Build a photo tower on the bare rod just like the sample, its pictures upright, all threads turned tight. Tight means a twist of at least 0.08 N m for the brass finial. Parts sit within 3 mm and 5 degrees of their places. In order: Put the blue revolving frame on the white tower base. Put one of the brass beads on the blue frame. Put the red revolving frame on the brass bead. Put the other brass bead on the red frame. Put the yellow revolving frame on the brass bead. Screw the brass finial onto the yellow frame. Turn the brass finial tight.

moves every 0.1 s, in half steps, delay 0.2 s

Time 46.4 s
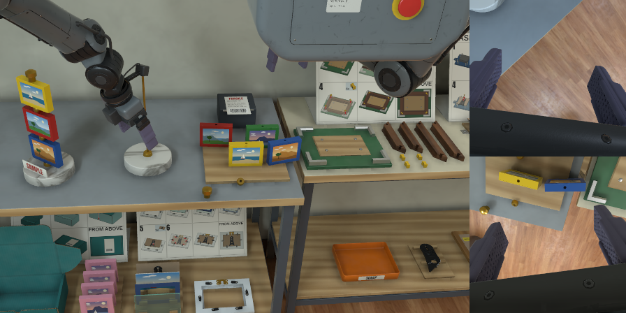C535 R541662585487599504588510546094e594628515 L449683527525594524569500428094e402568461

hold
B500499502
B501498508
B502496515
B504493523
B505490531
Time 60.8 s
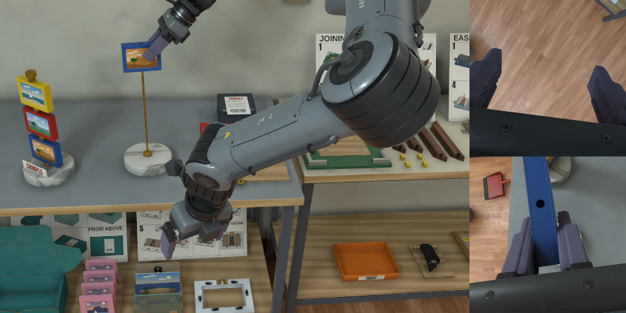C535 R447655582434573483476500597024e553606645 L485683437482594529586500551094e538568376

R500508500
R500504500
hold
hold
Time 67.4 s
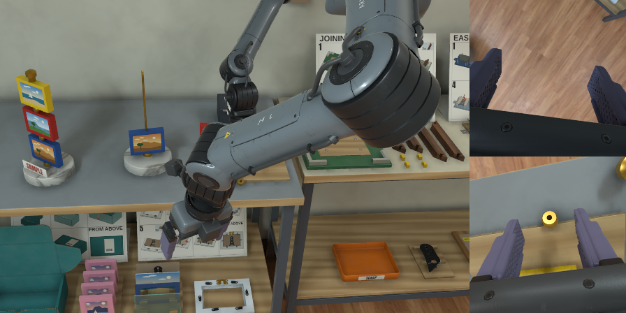C535 R513728555503598481400501491056e538617626 L485683437482594529586500551094e538568376

R500536496e479502478
R500534496e479502478
R500524498e482500484
R500512500e487498491
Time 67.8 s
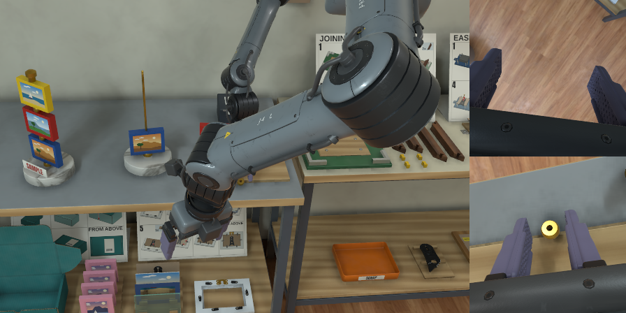C535 R513735554502598480400500491038e533617622 L485683437482594529586500551094e538568376

hold
hold
hold
R500500500500500500462
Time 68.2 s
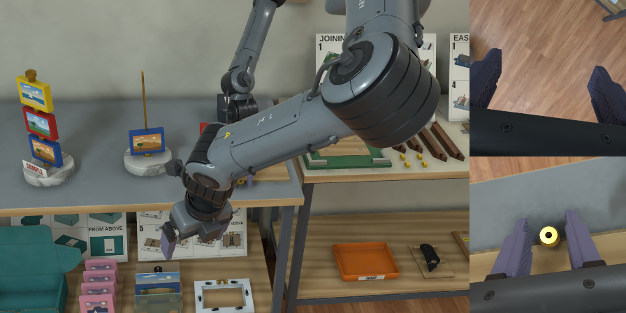C535 R513739554502598480400500491038e530617620 L485683437482594529586500551094e538568376

hold
hold
hold
hold
hold
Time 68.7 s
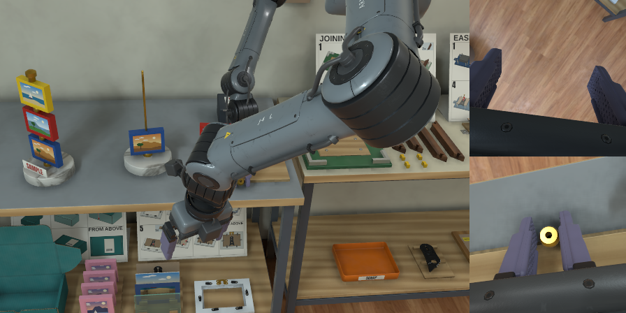C535 R513738554502598480400500491021e531617620 L485683437482594529586500551094e538568376

R500494500
R500486500
R494474503498502502500
R487460506496508502500
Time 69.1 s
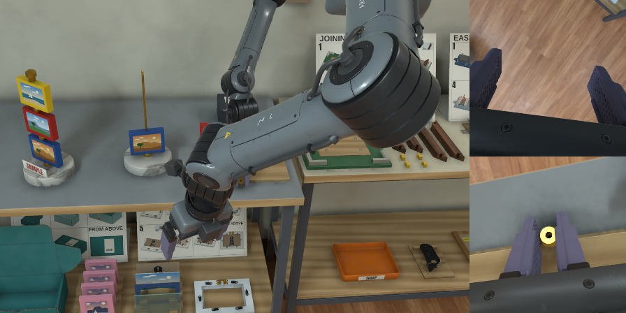C535 R513738554502598480400500491020e531617620 L485683436482594529586500551094e538568376

R477446511494514505500
R466438516491518505500
R454434519487524508500
R446434522485530510500
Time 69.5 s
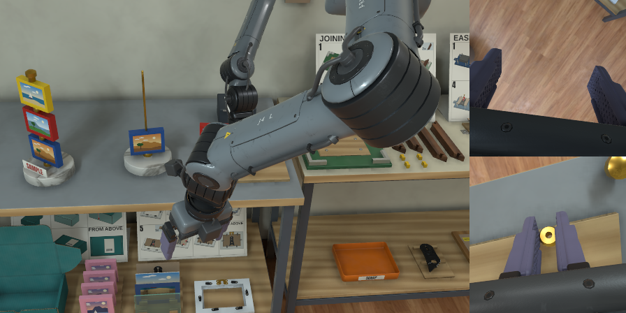C535 R510730555498597478400497497020e531613627 L485683437482594529586500551094e538568376

R444436524483532510500
R444436524483532510500
R442436525483530510500
R442436525483530510500
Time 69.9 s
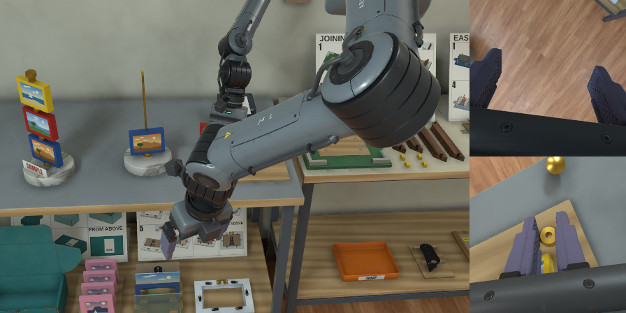C535 R499715560486594469402492519020e536605638 L485683437482594530586500551094e538568376

R442434525483532510500
R443434527483532510500
R443436527485532510500
R445434526485532510500
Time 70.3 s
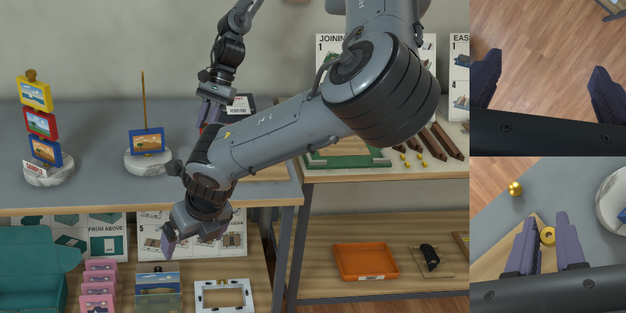C535 R485698566469587462412489545020e541598646 L485683437482594530586500551094e538568376

R443434527483530512500
R443434527483530512500
R443434527483532510500
R443434529485532510500
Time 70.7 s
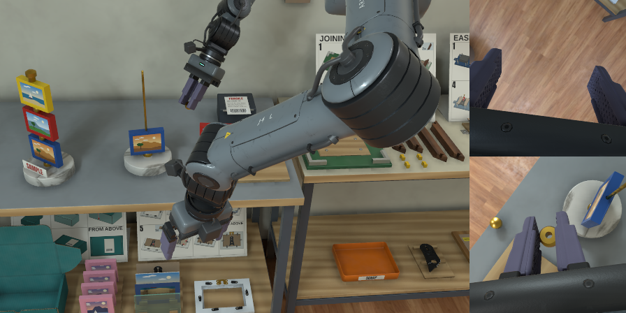C535 R472684572453579461426489566020e546593652 L485683437482594530586500551094e538568376

R443434529485530510500
R443432531483532512500
R447438528485530510500
R455448525487526508500
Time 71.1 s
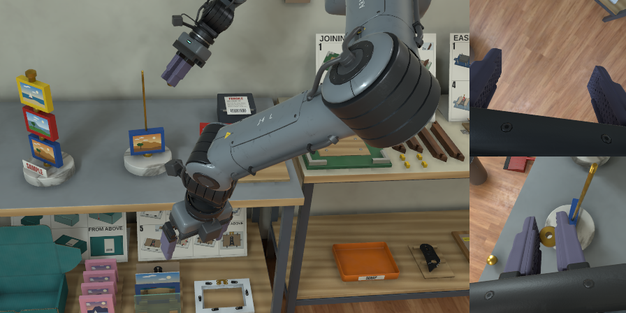C535 R460669578439571464445494583020e549589655 L485683437482594529586500551094e538568376

R462456518491520507500
R475470513494514505500
R487484508496508502500
hold
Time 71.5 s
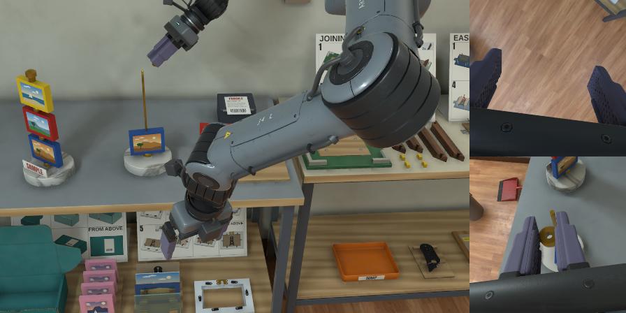C535 R450658583429564470461499592020e550586656 L485683437482594529586500551094e538568376

hold
hold
R494502497
R487504493
R479506490
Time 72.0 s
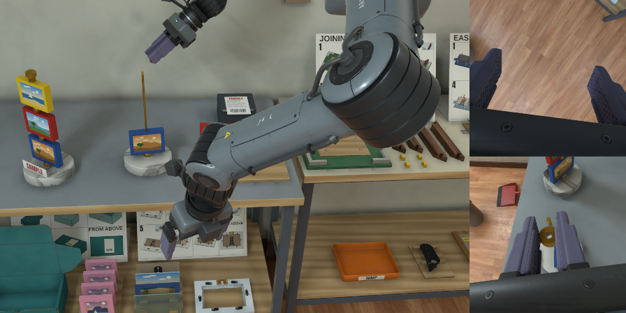C535 R449657584428563471463500593020e550586656 L485683437482594529586500551094e538568376

R474508487498500502500
R474512487
R479516490
R485516496
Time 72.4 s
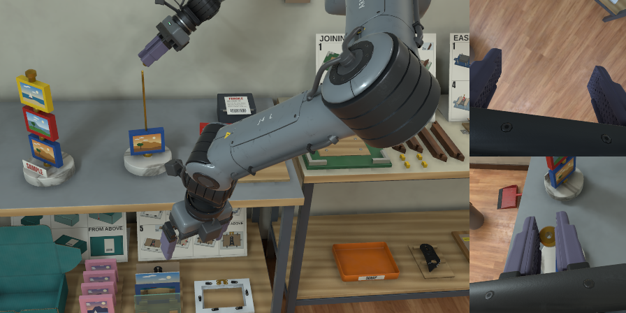C535 R445658582428563471463500593020e546589654 L485683437482594529586500551094e538568376

R494514499
R500514498
R502512500
R500508500
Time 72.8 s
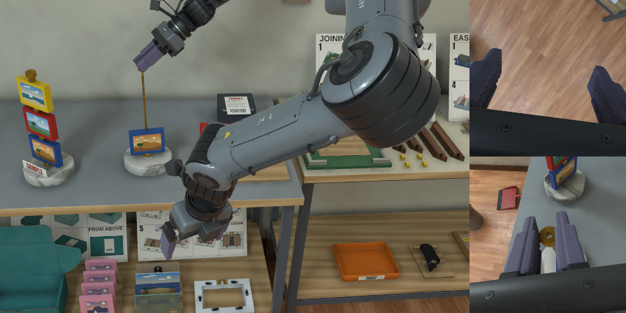C535 R442662580427562471463500593020e544592652 L485683437482594529586500551094e538568376

R500506500
hold
hold
hold
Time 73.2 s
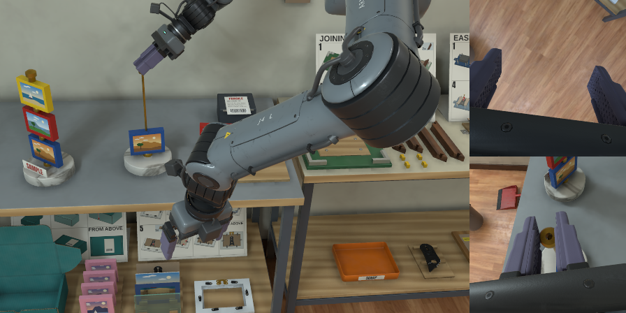C535 R442664580427562471463500593020e544593651 L485683437482594529586500551094e538568376

R500504500
R500514500
R500528500
R500542500
R500558500
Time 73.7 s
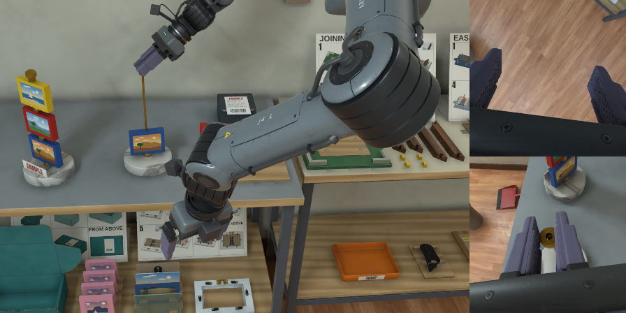C535 R442665580427562471463500593020e544593651 L485683437482594529586500551094e538568376

R500570500e490526479
R500576500
R500580500
R502584500
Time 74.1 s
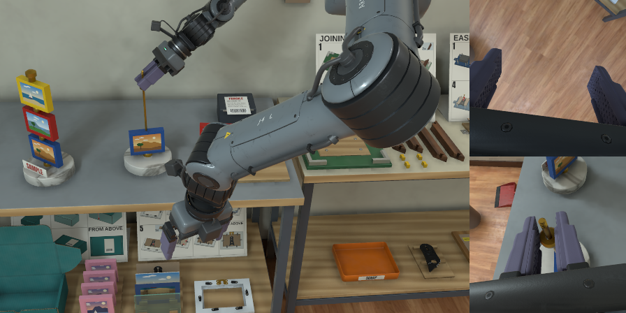C535 R442678580427562471463500593020e542599647 L485683437482594529586500551094e538568376

R502582500
R500576502
R502568500
R500552500
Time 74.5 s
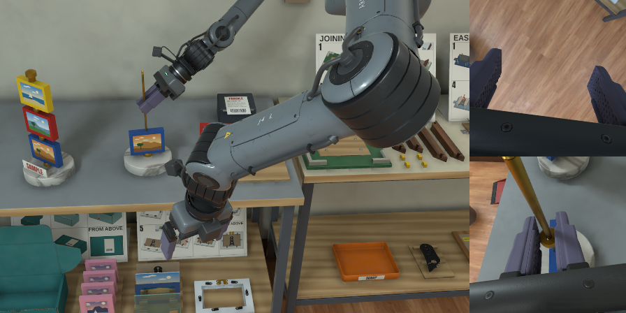C535 R442694580427562471463500593020e540607639 L485683437482594529586500551094e538568376

R500536500
R500520502
R500510502
R500504500
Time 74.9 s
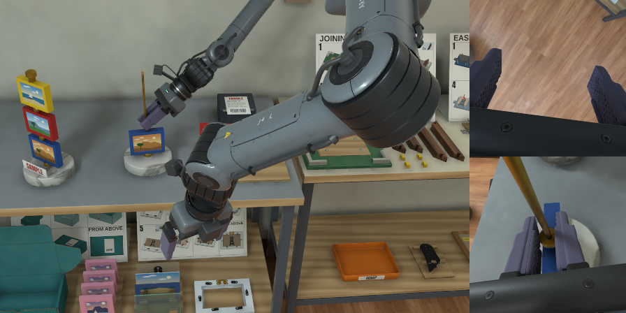C535 R442707580427562471463500593020e538613632 L485683436482594529586500551094e538568376

hold
hold
R500500500
hold
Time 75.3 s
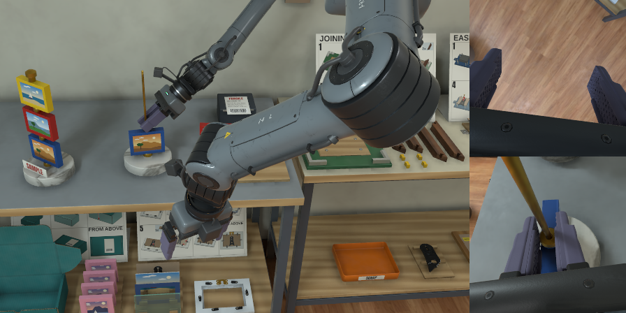C535 R442709580427562471463500593020e538613631 L485683437482594529586500551094e538568376

hold
hold
R500500500500500500536
hold
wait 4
